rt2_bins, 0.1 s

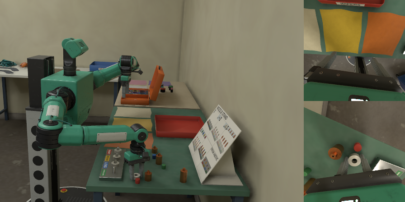R 523 -453 14, -1 1 -100, -77 -64 0, 36. L 351 181 239, 0 0 -100, 0 -100 0, 110. Base. Camera 684 -1715 713, -8 96 -26, 99 10 5

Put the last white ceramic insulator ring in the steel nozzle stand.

0 128 128 129 128 128 128 255 128 128 128 128 128 128 0 128 128 128
